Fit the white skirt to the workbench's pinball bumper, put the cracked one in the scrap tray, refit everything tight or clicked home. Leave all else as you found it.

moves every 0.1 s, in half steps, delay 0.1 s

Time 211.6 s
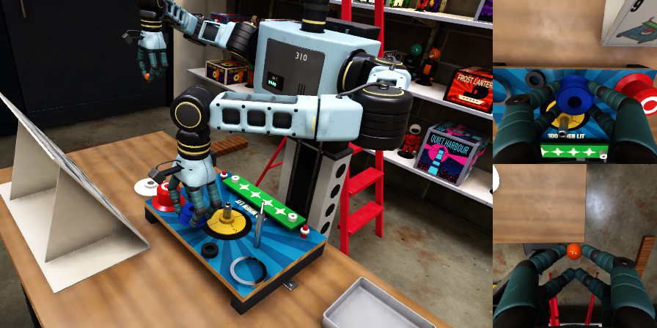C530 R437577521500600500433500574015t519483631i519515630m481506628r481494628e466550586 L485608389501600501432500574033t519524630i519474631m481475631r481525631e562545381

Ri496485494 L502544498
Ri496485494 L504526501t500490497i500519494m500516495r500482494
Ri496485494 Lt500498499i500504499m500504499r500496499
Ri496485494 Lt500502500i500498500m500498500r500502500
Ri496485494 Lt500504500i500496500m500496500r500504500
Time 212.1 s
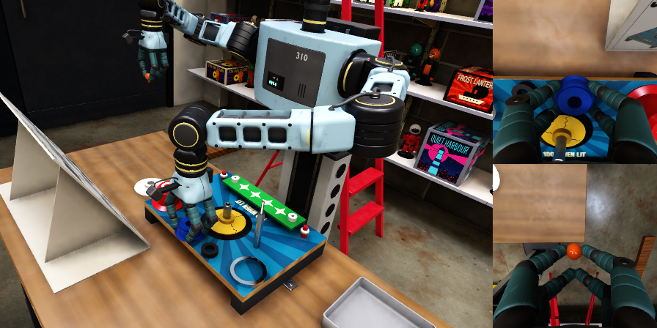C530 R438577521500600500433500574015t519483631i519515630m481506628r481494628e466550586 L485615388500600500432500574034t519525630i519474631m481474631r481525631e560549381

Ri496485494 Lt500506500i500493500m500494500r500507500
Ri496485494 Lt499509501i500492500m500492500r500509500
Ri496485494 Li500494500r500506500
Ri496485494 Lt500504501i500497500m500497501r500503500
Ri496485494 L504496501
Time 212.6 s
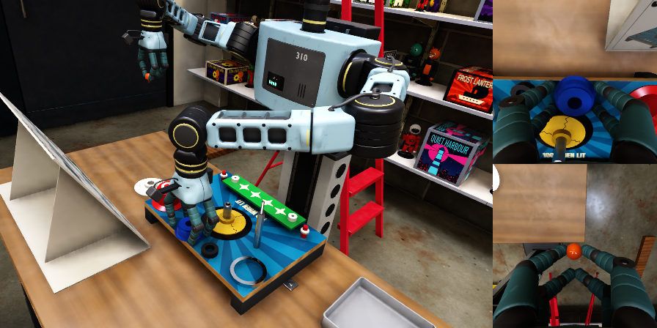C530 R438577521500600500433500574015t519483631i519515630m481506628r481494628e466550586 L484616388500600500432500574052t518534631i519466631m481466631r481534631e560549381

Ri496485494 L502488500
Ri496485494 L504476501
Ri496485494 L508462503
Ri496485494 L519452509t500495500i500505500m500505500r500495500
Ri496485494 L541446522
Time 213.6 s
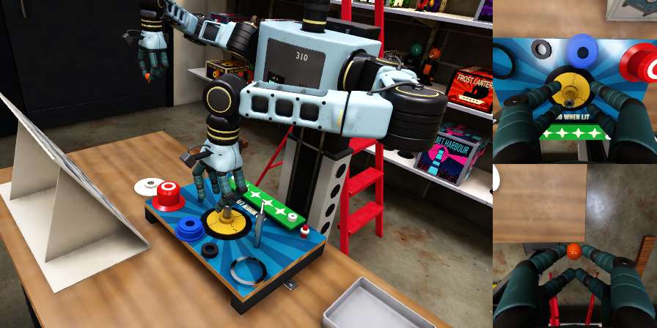C530 R438577521500600500433500574015t519483631i519515630m481506628r481494628e466550586 L500601397499600499432500574037t519527630i519474630m481475630r481526630e572543377

Ri495485494 L545546524r500503501
Ri495485494 L522562513
Ri495485494 L510564503
Ri495485494 L504554503e496512499
Ri495485494 L504536501e500508500
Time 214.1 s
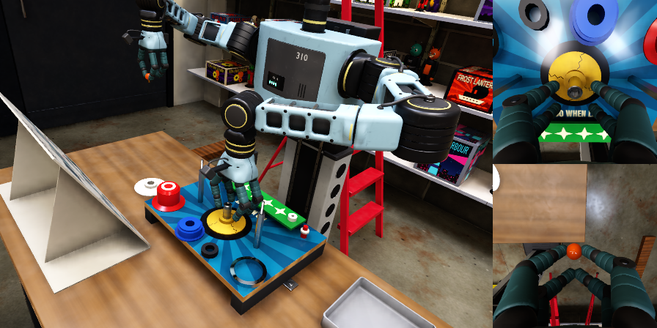C530 R438577521500600500433500574015t519483631i519515630m481506628r481494628e466550586 L507612401500600500432500574041t519529631i519472631m481472631r481529631e578546376

Ri495485494 L504518501t500492500i500508500m500508500r500491500
Ri495485494 Lt500488500i500512500m500512500r500488500
Ri495485494 Lm500512500r500488500
Ri495485494 Lt500495500i500507500m500505500r500494500
Ri495485494 Lt500497499i500504499m500502499r500498499
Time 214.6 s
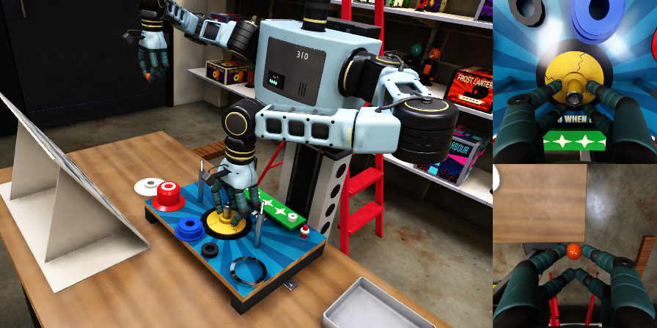C530 R438577521500600500433500574015t519483631i519515630m481506628r481494628e466550586 L507614402500600500432500574031t519522632i519476632m481482631r481518631e578547376

Ri495485494 Lt500489496i500517494m500513494r500487494
Ri495485494 Lt500481492i500528488m500524488r500476488
Ri495485494 Lt500477490i500534484m500527485r500473485
Ri495485494 Lt500478491m500518490r500482490
Ri495485494
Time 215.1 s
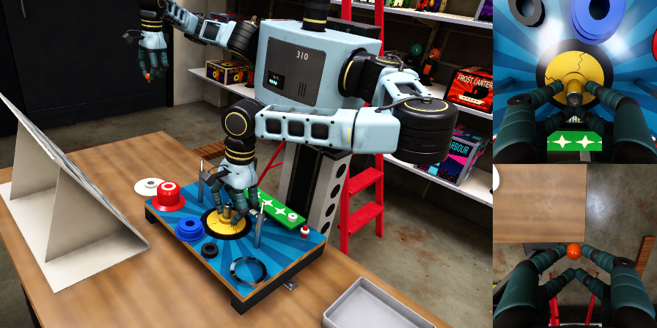C530 R438577521500600500433500574015t519483631i519515630m481506628r481494628e466550586 L507614402500600500432500574027t519521630i519477631m481495626r481505626e578547376

Ri495485494 L502502498
Ri495485494 L502490498
Ri495485494 L502472498
Ri495485494 L502448498m500516491
Ri495485494 L504432499t500480492i500531486m500515492r500485492
Ri495485494 L504430499t500479492i500533485m500517491r500484491
Ri495485494 L502440498
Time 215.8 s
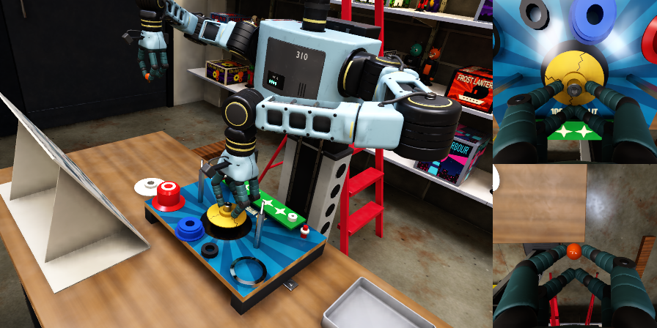C530 R438577521500600500433500574015t519483631i519515630m481506628r481494628e466550586 L507608401500600500432500574027t519521630i519477631m481495626r481505626e579545376

Ri495485494 L502462498r500483490
Ri495485494
Ri495485494 Lt500482494i500528489m500512494r500488494
Ri495485494 Lt500489497i500519494m500503499r500497499
Ri495485494 Lt500490498i500517495m500501500r500499500
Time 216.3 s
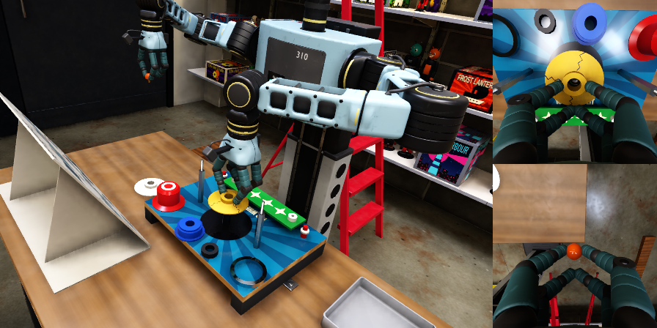C530 R438577521500600500433500574015t519483631i519515630m481506628r481494628e466550586 L507600401500600500432500574027t519520630i519477631m481495627r481506627e579542376

Ri495485494 L502492500r500498499
Ri495485494 L502474500m500502499
Ri495485494 L506448497
Ri495485494 L520422485
Ri495485494 L541408469i500518494m500503498r500497498
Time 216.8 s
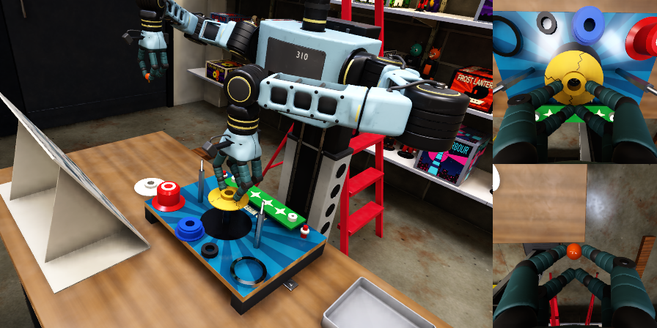C530 R438577521500600500433500574015t519483631i519515630m481506628r481494628e466550586 L507597401500600500432500574028t519521631i519477631m481493628r481507627e580541376

Ri495485494 L566414448t500487496i500521493m500506497r500493497
Ri495485494 L586434431t500485494i500525490m500509495r500490495
Ri495485494 L600464417t500483493i500528488m500512493r500488493e606498508
Ri495485494 L607488412t500481492i500531486m500515492r500486492
Ri495485494 L607510412t500480492i500534484m500517490r500483490
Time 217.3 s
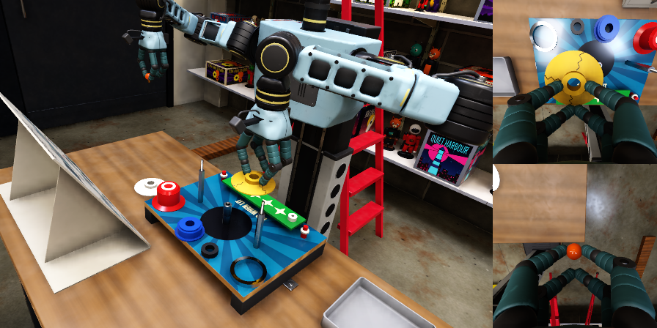C530 R438577521500600500433500574015t519483631i519515630m481506628r481494628e466550586 L520581390499600500432499574027t519520631i519477631m481494627r481506627e595537376

Ri495485494 L607526414t500480492
Ri495485494 L604542415
Ri495485494 L602554417
Ri495485494 L600562419
Ri495485494 L598566420
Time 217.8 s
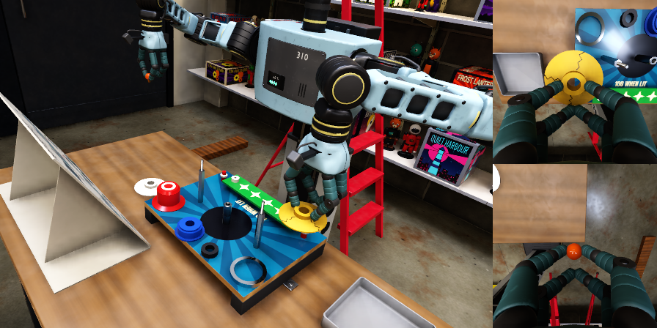C530 R438577521500600500433500574015t519483631i519515630m481506628r481494628e466550586 L542586372499600501432499574027t519520630i519477631m481495627r481505626e617542382

Ri495485494 L598566420
Ri495485494 L598566420
Ri495485494 L597566422
Ri495485494 L591562428
Ri495485494 L577552440
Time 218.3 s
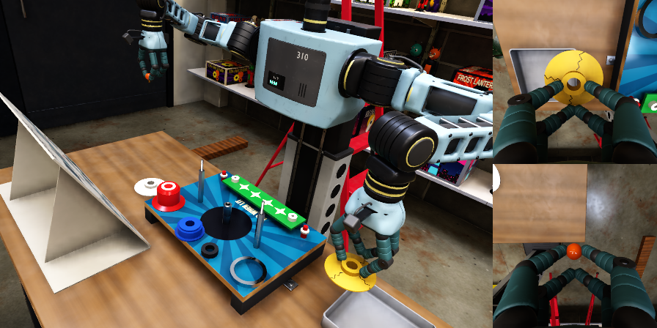C530 R438577521500600500433500574015t519483631i519515630m481506628r481494628e466550586 L562600355500600501432499574027t519520630i519477631m481495627r481505626e630546390

Ri495485494 L557538455
Ri495485494 L534522474
Ri495485494
Ri495485494 Lt500484494i500529488m500512494r500488494
Ri495485494 Lt500490497i500520493m500503499r500497499
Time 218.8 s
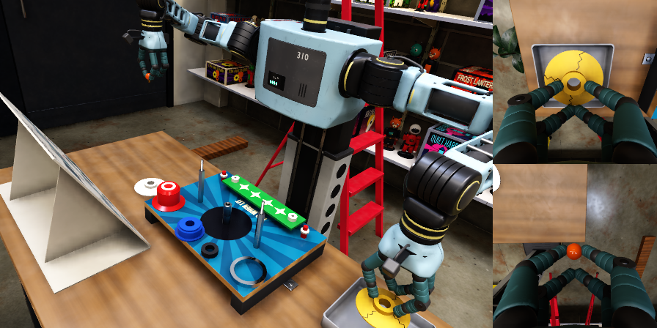C530 R438577521500600500433500574015t519483631i519515630m481506628r481494628e466550586 L573608346500600501432500574027t519520630i519477631m481495627r481505626e633547393

Ri495485494 L502498502t500491498i500518494m500501500r500499500
Ri495485494 Lm500502499r500498499
Ri495485494
Ri495485494 L500498502
Ri495485494
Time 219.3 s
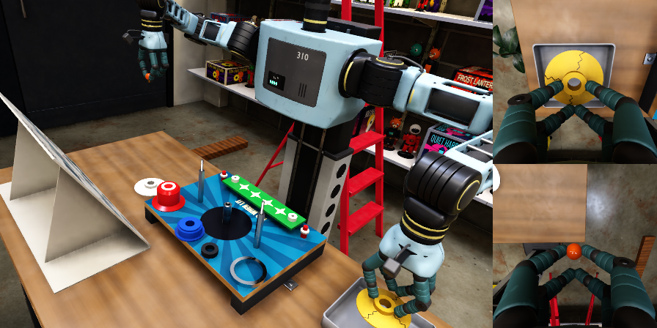C530 R438577521500600500433500574015t519483631i519515630m481506628r481494628e466550586 L573608346500600500432500574028t519521631i519477631m481493627r481507627e633547393

Ri495485494
Ri495485494
Ri495485494
Ri495485494
Ri495485494 L502500502
Ri495485494 L503512506
Ri495485494 L509532509
Ri495485494 L511554512
Ri495485494 L513570510
Ri495485494 L511572508t500488496i500519493m500505498r500495498
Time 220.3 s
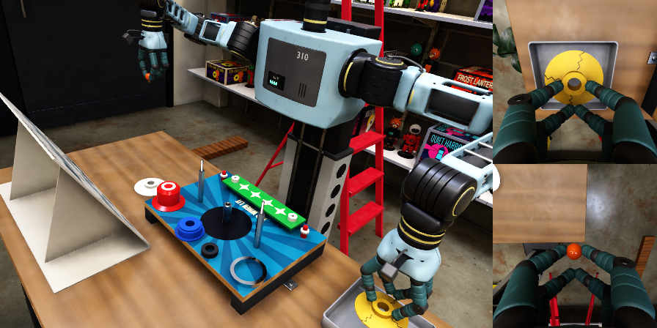C530 R438577521500600500433500574015t519483631i519515630m481506628r481494628e466550586 L574613347500600500432500574028t519521631i519477631m481493627r481507627e633547393

Ri495485494 L507566505t500486495i500523491m500508496r500492496
Ri495485494 L503548505t500484494i500526490m500511494r500489494
Ri495485494 L502528502m500511494r500489494
Ri495485494 L502512502t500493498i500512497m500505498r500495498
Ri495485494 Lt500501500i500499500m500499500r500501500
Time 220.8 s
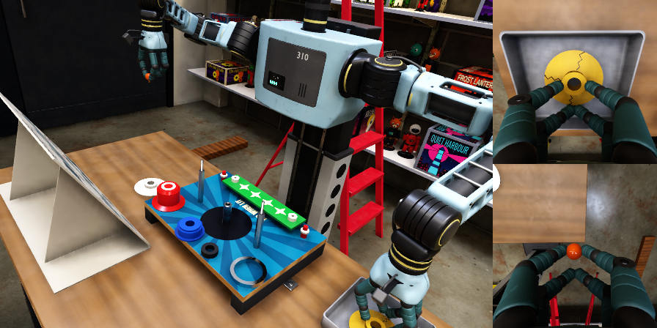C530 R438577521500600500433500574015t519483631i519515630m481506628r481494628e466550586 L575625348500600500432500574027t519520631i519477631m481494627r481506627e632548392

Ri495485494 Lt500503501i500497500m500497501r500503501
Ri495485494 Lt500505500i500496499m500495500r500505500
Ri495485494 Lt500513500i500489499m500481502r500519502
Ri495485494 Lt500514500i500489500m500480503r500520503
Ri495485494 Lt500506500i500495500m500483503r500518503
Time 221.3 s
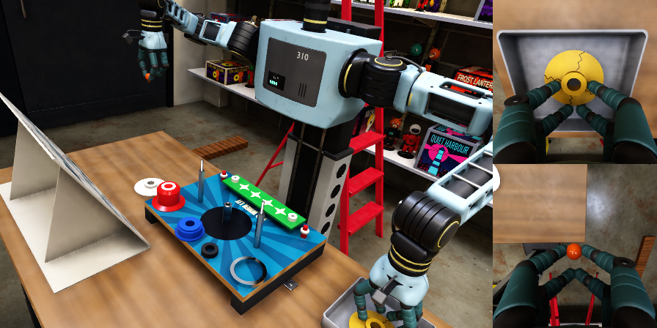C530 R438577521500600500433500574015t519483631i519515630m481506628r481494628e466550586 L575626348500600500432500574039t519527631i519472631m481488628r481512628e632548392

Ri495485494 Lt500499500i500501501m500490502
Ri495485494 L502492500i500503500m500494501r500506501
Ri495485494 L500482500
Ri495485494 L495468503500498500500
Ri495485494 L490454511500492500500t500497500i500503500m500501500r500499500
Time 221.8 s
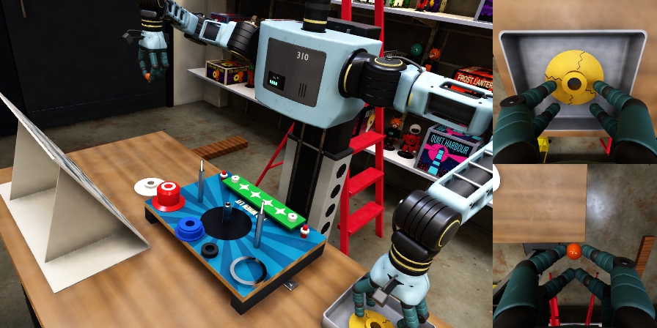C530 R438577521500600500433500574015t519483631i519515630m481506628r481494628e466550586 L575625347500600500432500574048t519532631i519468631m481470631r481530631e633547392

Ri495485494 L470442526500478502500t500496499i500506499m500506499r500494499
Ri495485494 L445434545498460502500t500498500i500501500m500501500r500499500
Ri495485494 L423428560497444504500i500501500
Ri495485494 L410426568497436504500m500499500r500501500
Ri495485494 L405424572499432504500
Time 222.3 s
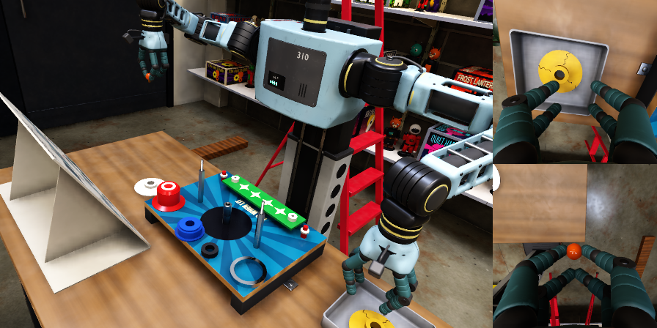C530 R438577521500600500433500574015t519483631i519515630m481506628r481494628e466550586 L567613353499600498419500559042t519529631i519471631m481472631r481528631e633547393

Ri495485494 L405422574501432504500
Ri495485494 L405422574501432506500
Ri495485494e498500500 L405422574501432506500e435480459
Ri495485494 L403426576501430506500e425474459
Ri495485494 L403428576501428506500e415464460
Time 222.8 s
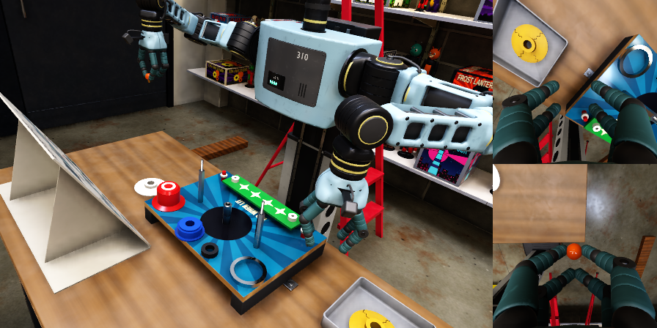C530 R438577521500600500433500574015t519483631i519515630m481506628r481494628e466550586 L546597369497600497401497512042t519529631i519471631m481471631r481529631e623546385

Ri495485494 L398440579501426506500
Ri495485494 L394450580501424508500
Ri495485494 L392468584501420508500
Ri495485494 L389482586503418510500
Ri495485494 L387492588505418511500
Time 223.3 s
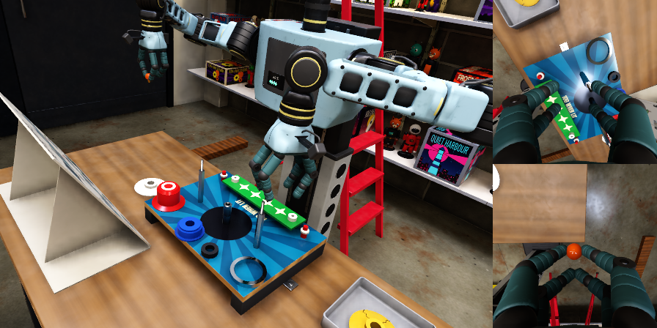C530 R438577521500600500433500574015t519483631i519515630m481506628r481494628e466551586 L524584385495600494409493459042t519529631i519471631m481471631r481529631e602538378

Ri495485494 L387496588504418513500
Ri495485494 L387500588504418513500e371476513
Ri495485494 L387506588504418513500
Ri495485494 L389518586504420513500
Ri495485494 L390530584504420513500
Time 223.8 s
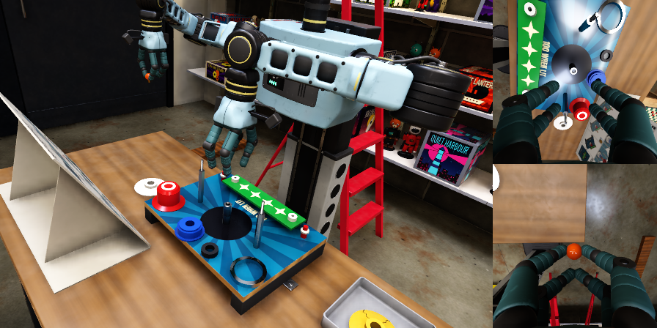C530 R438577521500600500433500574015t519483631i519515630m481506628r481494628e466551586 L499583403492599491450489414042t519529631i519471631m481471631r481529631e574533378

Ri495485494 L394544580504424513500
Ri495485494 L396556579506426515500
Ri495485494 L401564575506428515500
Ri495485494 L403570576506428515500
Ri495485494 L403570574506428515500
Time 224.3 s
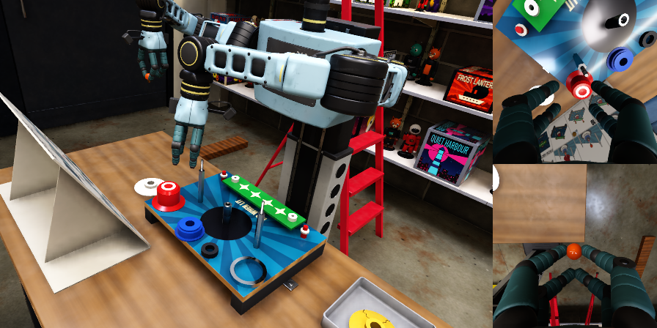C530 R438577521500600500433500574015t519483631i519515630m481506628r481494628e466551586 L476593421490599489505490401042t519529631i519471631m481471631r481529631e548535389

Ri495485494 L403572574506430515500
Ri495485494 L405570572506432517500
Ri495485494 L410570568506434517500
Ri495485494 L428566555504446515500
Ri495485494 L452562538503464510500
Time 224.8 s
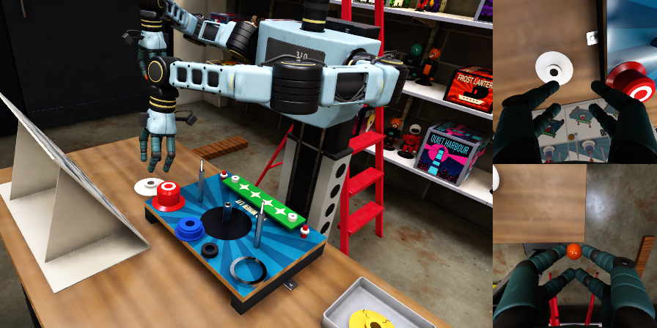C530 R438577521500600500433500574015t519483631i519515630m481506628r481494628e466551586 L455608436488598487554496416042t519529631i519471631m481471631r481529631e529544408

Ri495485494 L476546517501482506500
Ri495485494 L491526505
Ri495485494 L500508500501498504500
Ri495485494 L502502498
Ri495485494
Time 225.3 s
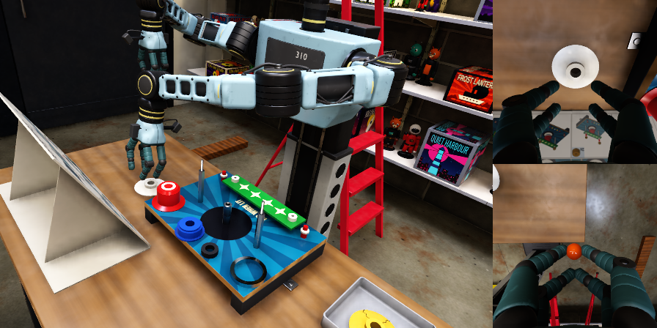C530 R438577521500600500433500574015t519483631i519515630m481506628r481494628e466551586 L448616441486598487568499426042t519529631i519471631m481471631r481529631e524549417

Ri495485494
Ri495485494 L502506498
Ri495485494 L504518499
Ri495485494 L504530499
Ri495485494 L504538499
